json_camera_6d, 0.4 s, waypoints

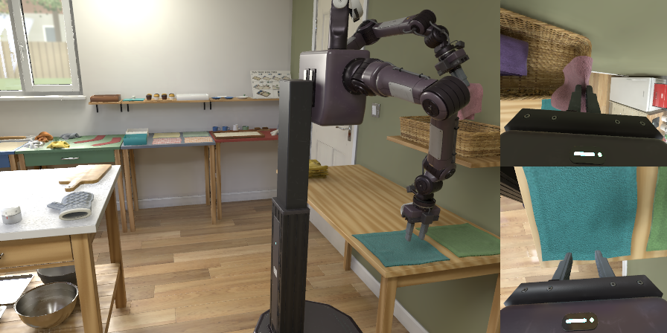R 579 246 1296, -3 91 41, 98 -6 19, 42. L 796 -305 1375, 45 89 -9, 18 -19 -96, 8. Base. Camera 676, 0 -96 -27
{"right": {"position": [0.579, 0.246, 1.296], "rotation": [-0.200, -0.402, 0.893, 0.979, -0.055, 0.195], "gripper": 0.042}, "left": {"position": [0.796, -0.305, 1.375], "rotation": [0.875, -0.416, 0.248, 0.183, -0.190, -0.965], "gripper": 0.008}, "base": [0.000, 0.000, 0.000]}

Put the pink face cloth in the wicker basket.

{"right": {"position": [0.579, 0.246, 1.296], "rotation": [-0.200, -0.403, 0.893, 0.979, -0.055, 0.195], "gripper": 0.042}, "left": {"position": [0.866, -0.283, 1.375], "rotation": [0.894, -0.367, 0.256, 0.179, -0.231, -0.956], "gripper": 0.006}, "base": [0.000, 0.000, 0.000]}
